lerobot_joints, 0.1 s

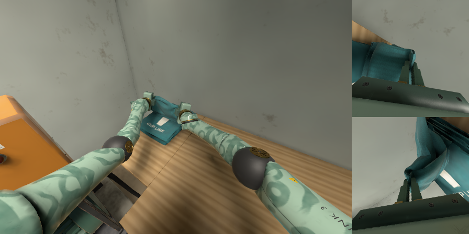R joints 78 -17 -89 27 -2 -23 20, 740 142 195, 87 41 -26, -34 14 -93, 7. L joints 64 2 24 38 23 -24 -129, 823 346 192, 96 6 -26, 26 -11 96, 8. Torso joints 319. Base. Head 14 38. Camera 157 20 588, 77 19 -61, 24 -97 0
{"right_j1.pos": 78.3, "right_j2.pos": -17.2, "right_j3.pos": -88.5, "right_j4.pos": 26.7, "right_j5.pos": -2.4, "right_j6.pos": -22.8, "right_j7.pos": 19.6, "right_grip.pos": 6, "left_j1.pos": 63.7, "left_j2.pos": 1.8, "left_j3.pos": 24.2, "left_j4.pos": 37.9, "left_j5.pos": 23.5, "left_j6.pos": -23.8, "left_j7.pos": -128.9, "left_grip.pos": 7, "t1.pos": 318.9, "forward.pos": 0.0, "left.pos": 0.0, "turn_left.pos": 0.0, "pan.pos": 14.0, "tilt.pos": 37.9}

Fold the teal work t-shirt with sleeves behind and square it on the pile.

{"right_j1.pos": 78.4, "right_j2.pos": -17.1, "right_j3.pos": -88.6, "right_j4.pos": 27.0, "right_j5.pos": -2.1, "right_j6.pos": -22.9, "right_j7.pos": 19.4, "right_grip.pos": 6, "left_j1.pos": 63.7, "left_j2.pos": 1.7, "left_j3.pos": 24.3, "left_j4.pos": 38.0, "left_j5.pos": 23.2, "left_j6.pos": -23.8, "left_j7.pos": -128.7, "left_grip.pos": 6, "t1.pos": 318.9, "forward.pos": 0.1, "left.pos": 0.1, "turn_left.pos": 0.0, "pan.pos": 14.0, "tilt.pos": 37.9}
